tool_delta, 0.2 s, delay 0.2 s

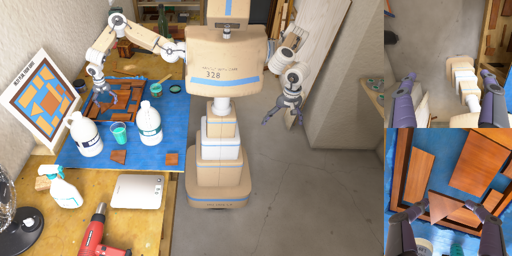R -505 975 1141, 0 100 0, 96 0 28, 72, tips 0 -46 146, 0 43 147. L 347 772 766, 0 100 0, -100 0 2, 126, tips 0 75 146, 0 -74 147. Base. Camera 1056, -2 72 69, 100 3 0

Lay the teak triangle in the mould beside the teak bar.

R498500529500500501485t500503500i500495500 L500501500
